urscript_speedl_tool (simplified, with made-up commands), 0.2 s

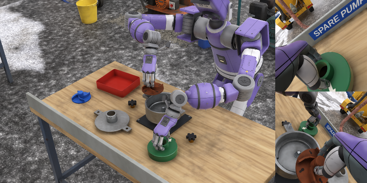R -6 1013 1604, 0 100 0, -24 0 -97, 24, tips 15 28 124, 21 67 125, 4 66 125, -13 60 122. L 20 1147 1305, 0 100 0, 70 0 71, 48, tips 14 -15 124, 21 -79 125, 4 -78 126, -13 -71 121. Base. Camera 1200, -4 55 83, 100 8 0

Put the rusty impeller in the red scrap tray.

right: speedl(in_tool([-0.181, -0.150, 0.000, -0.01, 0.00, 0.35]), a=5)
right: rq_move(231)
right: set_thumb([0.000, 0.000, 0.000])
right: set_index([0.000, 0.000, 0.000])
right: set_middle([0.000, 0.000, 0.000])
right: set_ring([0.000, 0.000, 0.000])
left: speedl(in_tool([0.000, 0.000, 0.000, 0.00, 0.00, 0.00]), a=5)
left: rq_move(166)
left: set_thumb([0.000, 0.000, 0.000])
left: set_index([0.000, 0.000, 0.000])
left: set_middle([0.000, 0.000, 0.000])
left: set_ring([0.000, 0.000, 0.000])
set_base([0.000, 0.000, 0.00])
